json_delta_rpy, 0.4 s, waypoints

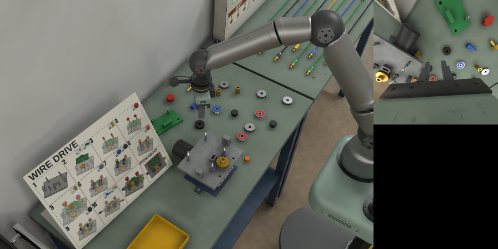R 566 187 140, -1 0 -100, 66 -75 -1, 28. Base. Camera 43 991 1249, 37 -51 -78, -82 -58 -1

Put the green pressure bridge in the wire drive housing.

{"arm": {"position": {"x": 93.8, "y": 26.4, "z": -44.0}, "rotation": {"roll": 0.1, "pitch": -0.6, "yaw": 24.5}}, "base": {"forward": 0.1, "left": 0.2, "turn_left": 0.0}}
